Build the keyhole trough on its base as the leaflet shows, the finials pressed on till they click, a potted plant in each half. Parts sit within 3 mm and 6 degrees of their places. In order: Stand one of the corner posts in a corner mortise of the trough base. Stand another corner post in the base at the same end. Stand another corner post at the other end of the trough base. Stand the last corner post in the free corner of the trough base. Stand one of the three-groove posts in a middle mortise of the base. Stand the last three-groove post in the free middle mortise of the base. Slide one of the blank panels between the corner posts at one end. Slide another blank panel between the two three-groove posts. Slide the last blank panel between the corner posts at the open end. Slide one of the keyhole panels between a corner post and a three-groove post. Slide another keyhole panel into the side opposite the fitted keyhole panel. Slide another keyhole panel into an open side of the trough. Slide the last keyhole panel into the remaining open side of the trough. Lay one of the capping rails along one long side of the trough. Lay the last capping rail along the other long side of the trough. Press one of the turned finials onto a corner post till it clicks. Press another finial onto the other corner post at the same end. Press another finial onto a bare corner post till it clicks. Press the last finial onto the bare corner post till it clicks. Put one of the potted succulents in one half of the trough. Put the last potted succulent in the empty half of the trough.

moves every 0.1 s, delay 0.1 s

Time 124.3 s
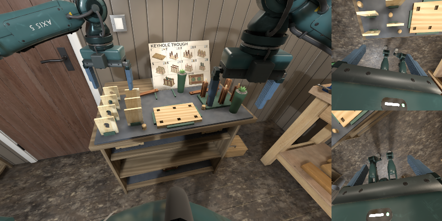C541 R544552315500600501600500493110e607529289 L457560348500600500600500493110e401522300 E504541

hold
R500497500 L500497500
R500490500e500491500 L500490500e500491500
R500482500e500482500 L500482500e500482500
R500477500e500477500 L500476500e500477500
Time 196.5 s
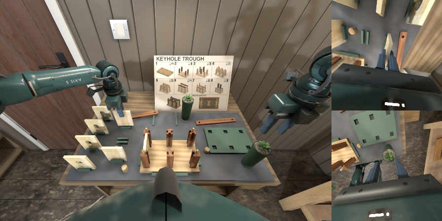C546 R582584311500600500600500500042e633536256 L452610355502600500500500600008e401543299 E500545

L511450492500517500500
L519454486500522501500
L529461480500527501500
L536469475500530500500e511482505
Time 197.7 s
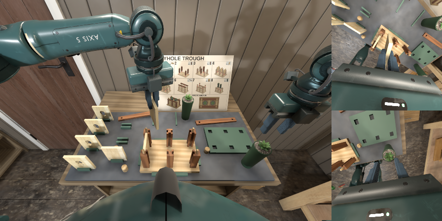C546 R582583311500600500600500500042e632536256 L493571324500600500595500532008e419524306 E500545

L531507479499521499500
L520522486499516500500
L510526492500510500500
L504521497500505500500
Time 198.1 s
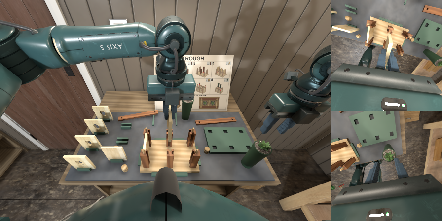C546 R582583311500600500600500500042e632536256 L505576316500600499600500503008e429525309 E500545

L501512500500502500500e501504501
L500505500e499499500
hold
hold
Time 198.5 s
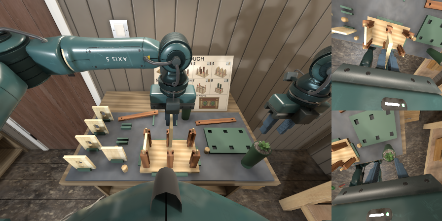C546 R582584311500600500600500500042e632536256 L505581316500600499600500500008e430528310 E500545

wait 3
L499503500500500499500
L499507499
L499511499
L500513500
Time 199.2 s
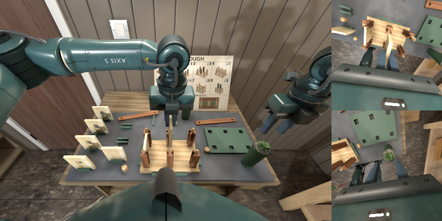C546 R582584311500600500600500500042e633536256 L505582316501600499600499501008e429529310 E500545

L500512500
L500510500
L500508499
L500507499
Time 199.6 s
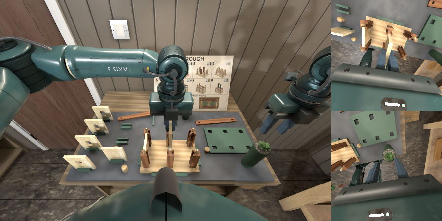C546 R582584311500600500600500500042e632536256 L505587316501600499600499501008e429532310 E500545

L500504500
hold
hold
hold
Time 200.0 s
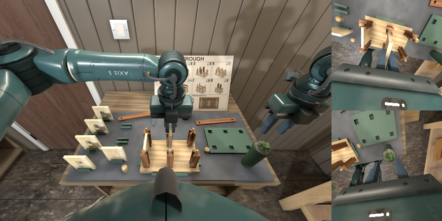C546 R582584311500600500600500500042e633536256 L505589315501600499600499501008e429533310 E500545

L500509500
L500519500
L500528500
L500533500
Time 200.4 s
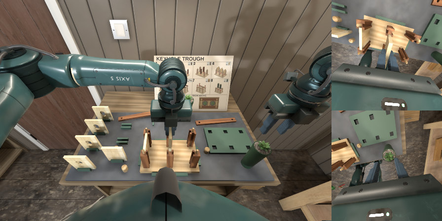C546 R582584311500600500600500500042e633536256 L505595315501600499600499501008e429535310 E500545

L500534499
L500531499
L500524500
L500517500
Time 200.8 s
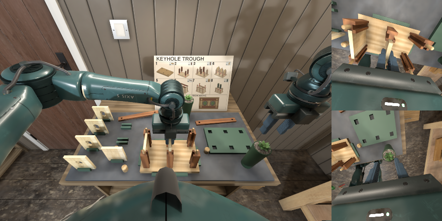C546 R582584311500600500600500500042e633536256 L505609315501600499600499501008e430542311 E500545

L500510500
L500506500500500500520
L500502500
hold
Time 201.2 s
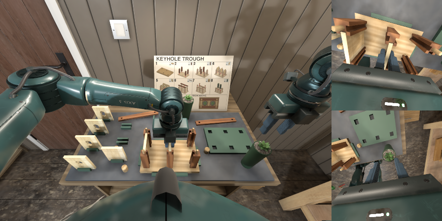C546 R582584311500600500600500500042e633536256 L505613315501600499600499501016e431545311 E500545

hold
hold
hold
L498484500500496500500
L494470500500490500500
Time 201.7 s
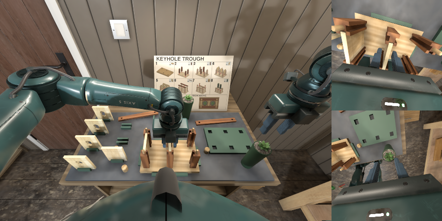C546 R582584311500600500600500500042e633536256 L505613315501600499600499501028e430545311 E500545

L481470499500482500500
L468479498500475500500
L459488498500470500500
L457494497499467500500e460493485
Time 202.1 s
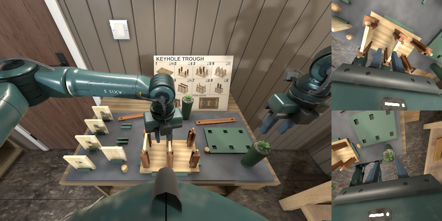C546 R582584311500600500600500500042e632536256 L497602315501600500597499525028e422539309 E500545

L457498496499465500500
L459498497500465500500
L459498497500466501500
L459497497500466501500
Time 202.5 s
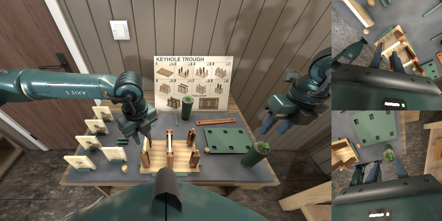C546 R582585311500600500600500500042e633536256 L479600314502600500572499570028e404538301 E500545

L458497497499466500500
L457499497499466500500
L461508497500470500500
L468517498500475501500
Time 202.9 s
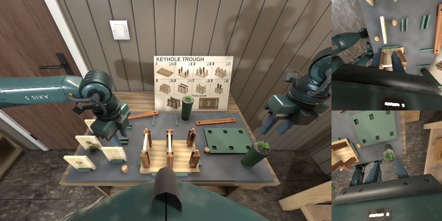C546 R582584311500600500600500500042e633536256 L461599313502600500528499596028e388538289 E500545

L481521499500483501500
L492520500500490500500
L498513500500495500500
hold
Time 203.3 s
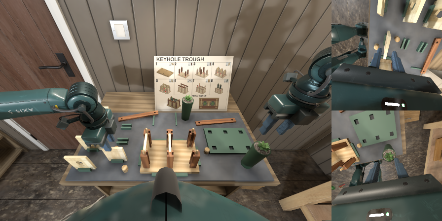C546 R582584311500600500600500500042e633536255 L452607312502600501501499600028e382542282 E500545

hold
hold
hold
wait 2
L500511500e502502502
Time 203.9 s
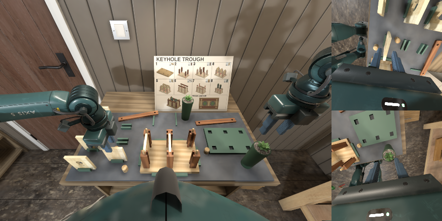C546 R582584311500600500600500500042e633536256 L452608312501600501500499600028e382542282 E500545

L500522499499500500500e504505504
L500522500
L499516500
L500510500
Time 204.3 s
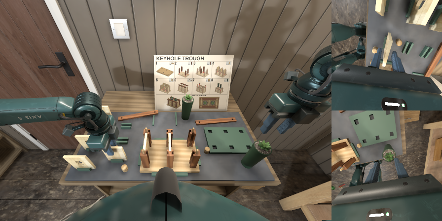C546 R582583311500600500600500500042e632536256 L452615312501600500499500600028e383543283 E500545

hold
hold
L500500500500500500472
hold
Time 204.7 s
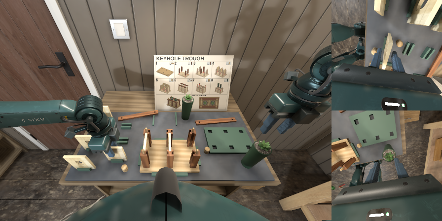C546 R582583311500600500600500500042e632536256 L452617312501600500499500600027e383544283 E500545

hold
hold
hold
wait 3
L500489500
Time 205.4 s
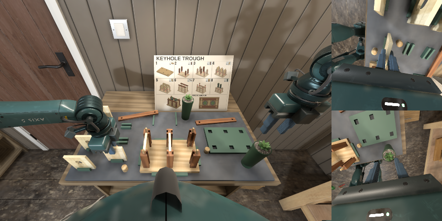C546 R582584311500600500600500500042e633536256 L452617312501600500499500600008e383544283 E500545

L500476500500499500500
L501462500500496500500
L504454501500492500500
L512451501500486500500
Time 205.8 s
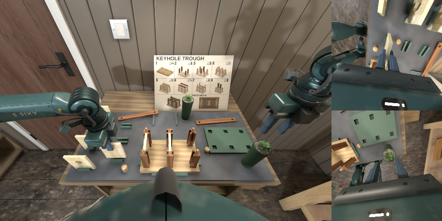C546 R582583311500600500600500500042e633536256 L452607312501600500497500600008e383541282 E500545

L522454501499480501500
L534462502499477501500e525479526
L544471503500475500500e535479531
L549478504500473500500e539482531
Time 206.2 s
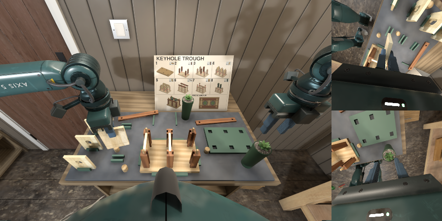C546 R582584311500600500600500500042e633536256 L461588313501600500470501595008e389532289 E500545

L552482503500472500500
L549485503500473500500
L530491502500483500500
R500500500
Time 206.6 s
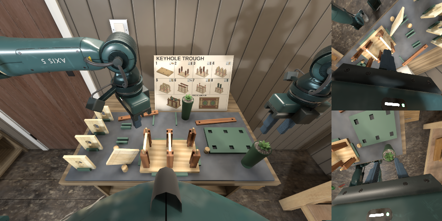C546 R582584311500600500600500500042e632536256 L482580314500600499435501576000e407525302 E500545

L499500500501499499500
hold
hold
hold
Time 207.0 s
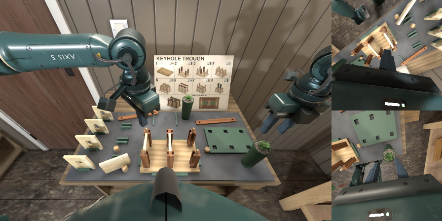C546 R582584311500600500600500500042e633536256 L485579314501600500431501573000e409525303 E500545

L488506496501502499500
L476513491502504498500
L466517488502507497500
L462519487503510496528
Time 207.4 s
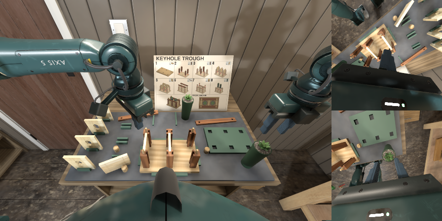C546 R582584311500600500600500500042e632536256 L479581312503600502433500575000e403527300 E500545

L460521486503511495500
L460522486503511495500
L463525487503511495500
L468529489503511495500
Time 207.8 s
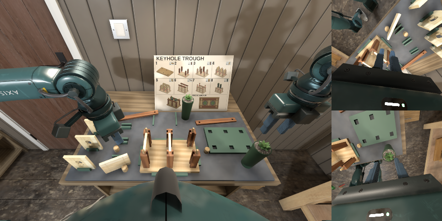C546 R582584311500600500600500500042e633536256 L463590306510599506446501584021e384534284 E500545

L477532492503509496500
L487533494502507497500
L494527498501505498500
L498518500
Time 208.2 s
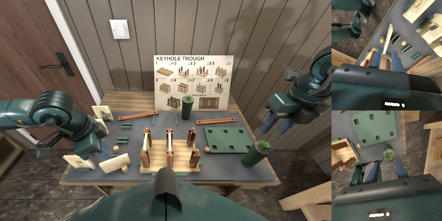C545 R582584311500600500600500500042e633536256 L452604303517598508458500591028e374541269 E500545

L499510500
L500504500500500500500e500498501
hold
hold
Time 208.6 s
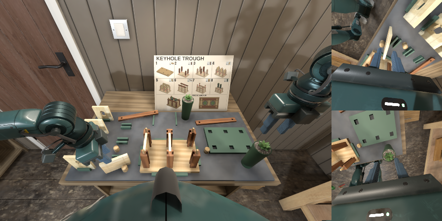C546 R582584311500600500600500500042e633536256 L452609303518598508460500592028e374543268 E500545

hold
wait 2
L500510499
L500520499
L500525500
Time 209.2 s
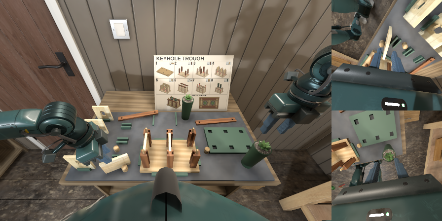C546 R582584311500600500600500500042e632536256 L452610303518598508460500592028e374543269 E500545

L501525500
L501520500
L500514500
L499508500
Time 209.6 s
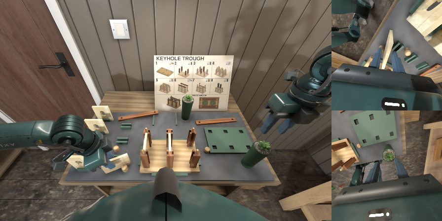C546 R582584311500600500600500500042e633536256 L452620303519598508460501592028e375547270 E500545

hold
hold
L500500500500500499472
hold
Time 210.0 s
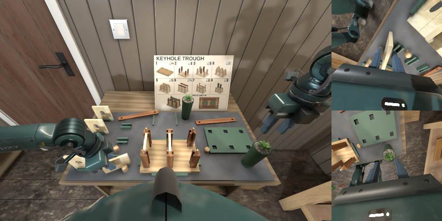C546 R582584311500600500600500500042e633536256 L452623303518598508460500592028e375548270 E500545

L500500500500500500500
hold
hold
hold
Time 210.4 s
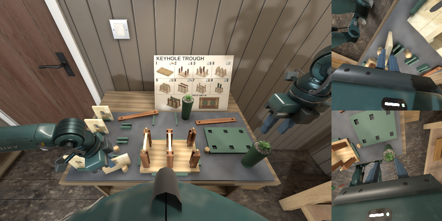C546 R582584311500600500600500500042e633536256 L452623303519598508460501592008e375548270 E500545

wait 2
L500489500
L500478500499497502500
L499471501496488506500
L500468502493479511500e511486523
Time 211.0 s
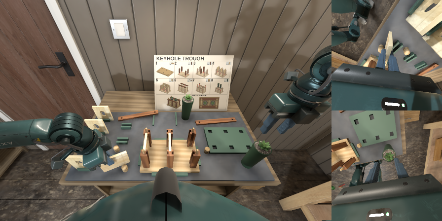C546 R582584311500600500600500500042e633536256 L452616303517598507456501590008e375546270 E500545

L502469504491474513500e518483532
L504472506489472513500
L507476506487471512500
L509478507487471510500
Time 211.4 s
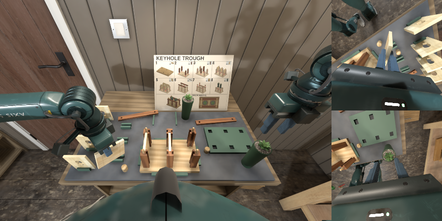C546 R582583311500600500600500500042e632536256 L453603304498600495425502566008e382540281 E500545

L511480508486472509500
L513482509485472507500
L514485509484472505500
L515486510484472504500
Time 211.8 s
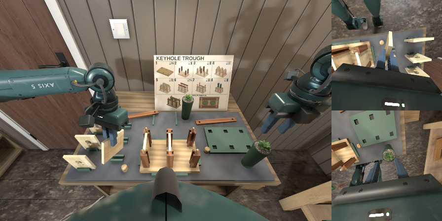C546 R582583311500600500600500500042e632536256 L458595308493595471404502528008e392537292 E500545

L516487510484472502500
L517487510484472500500
L518487510484472498500
L519486511484472497500e504503503
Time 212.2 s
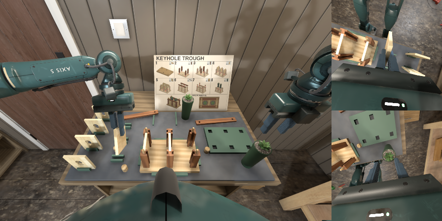C546 R582583311500600500600500500042e632536256 L465589312508585448401501486008e398538297 E500545

L519486512484471495500e500502501
L519486513485471493500e496505497
L519486514486472492500
L520484515487472490500
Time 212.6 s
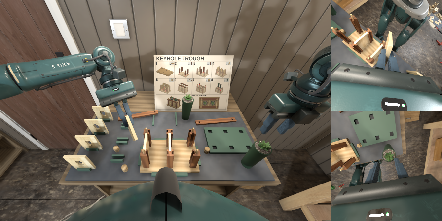C546 R582584311500600500600500500042e632536256 L473583317539569440416501446008e399540298 E500545

L521485516488471489500
L521484518489471488500
L521484519491472486500
L521483521493472485500
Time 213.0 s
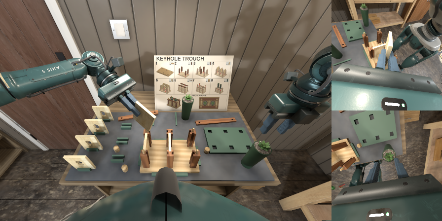C546 R582584311500600500600500500042e633536256 L482576325573550453446500416008e394544294 E500545

L521482522494472485500
L520483522495473486500
L517490520498477488500
L514498517499482490500
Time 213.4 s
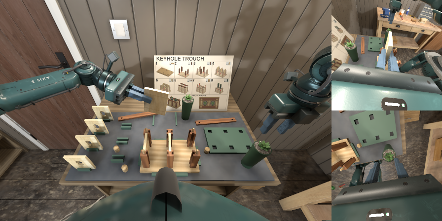C546 R582584311500600500600500500042e633536256 L491569334594529484483499401008e389549288 E500545

L509507510500488493500
L504512505500492495500
L501509501
L500504500501499499500
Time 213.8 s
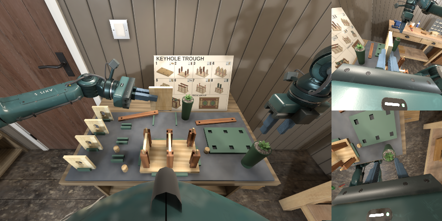C546 R582584311500600500600500500042e633536256 L494572338598519499500499400008e387554285 E500545

hold
L500500499500500500500
hold
L500500500
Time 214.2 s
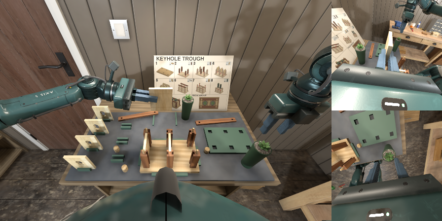C546 R582584311500600500600500500042e632536256 L494573338598519500500500400008e387555285 E500545

hold
L501500500
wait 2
R486495505500505500500
R471490509500511500500
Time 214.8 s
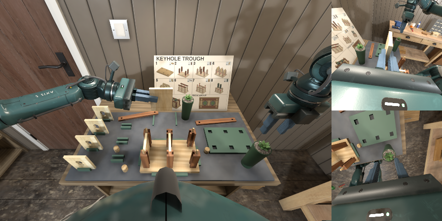C546 R581584311500600500600500499042e632536256 L494573338598519500500500400008e387555285 E500545

R460486513500516500500
R455484515500520500500
R452484515500523500500
R452484515501525501486e471485541
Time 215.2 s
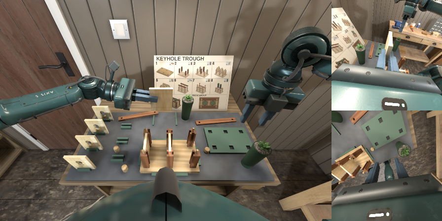C546 R564577317500600500596500474042e626533271 L494573338598519500500500400008e387555285 E500545

R452483515501527501500
R453483515500529501500
R453484515500529501500
R453484516501529500500
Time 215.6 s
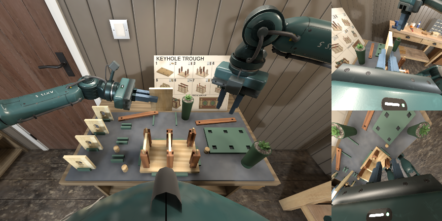C546 R543570323499600500578501437028e612527288 L494573338598519500500500400008e387555285 E500545

R452483516501529500500
R452483516501529500500e457481522
R453484515501528501500
R453484515501527501500
